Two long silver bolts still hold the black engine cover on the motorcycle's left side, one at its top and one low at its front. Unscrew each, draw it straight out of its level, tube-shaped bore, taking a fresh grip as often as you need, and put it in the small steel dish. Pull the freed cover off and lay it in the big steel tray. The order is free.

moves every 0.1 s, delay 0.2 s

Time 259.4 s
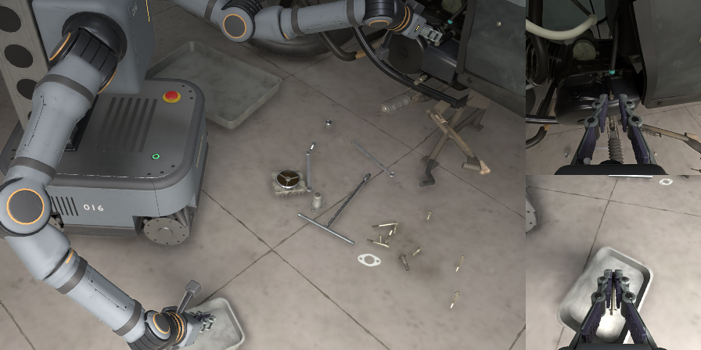C546 R471785410539574555582500442005e400682401 L604689551571554546555500416019e489681549

Re506504495
hold
hold
R499499500
hold
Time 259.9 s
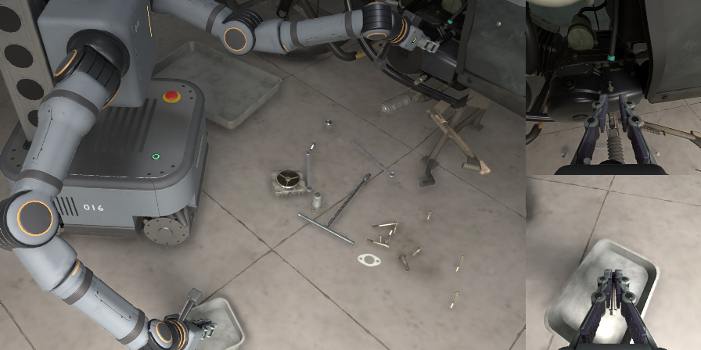C546 R472790410539574555582500442005e402684400 L604694550571554546555500416019e490686549

hold
hold
R500501500
R500503501
R500505501
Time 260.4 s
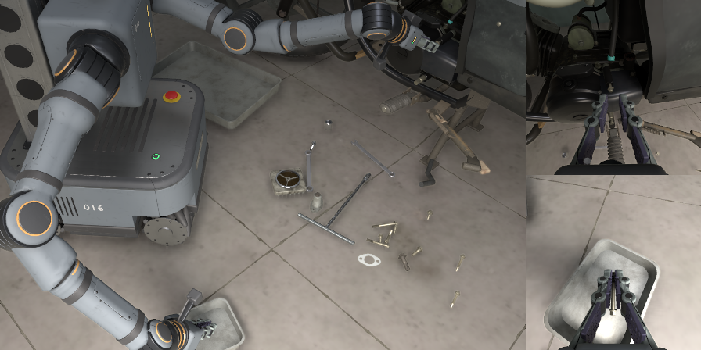C546 R472790410539574555582500442005e402685400 L604694550571554546555500416019e490686549

R500506500
R500506500
R499506500500500501500
R500505501
R500504500
